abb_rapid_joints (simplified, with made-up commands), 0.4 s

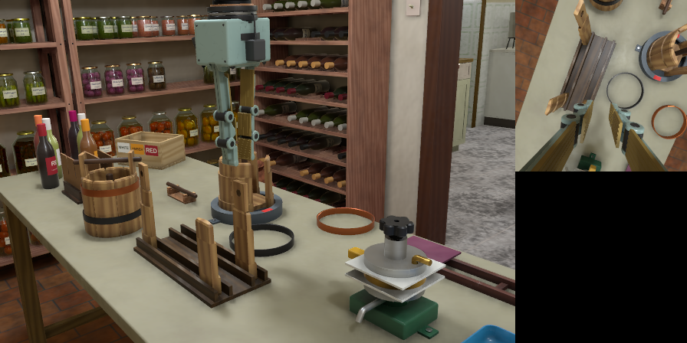R joints -31 42 91 -1 47 34, 760 429 1015, 2 -1 -100, -3 -100 1, 34. Torso joints 153. Base. Camera 173 1146 1243, 58 -76 -28, -80 -59 -4
MoveAbsJ [-30.8,41.6,90.6,-1.3,47.3,33.7], v10, fine, tool0;
g_MoveTo 34.3;
Set_torso [152.5];
Set_base [0.0,0.0,0.0];

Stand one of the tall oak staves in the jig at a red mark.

MoveAbsJ [-35.6,41.2,91.4,-0.1,47.1,48.2], v200, fine, tool0;
Set_base [-0.1,0.1,0.0];
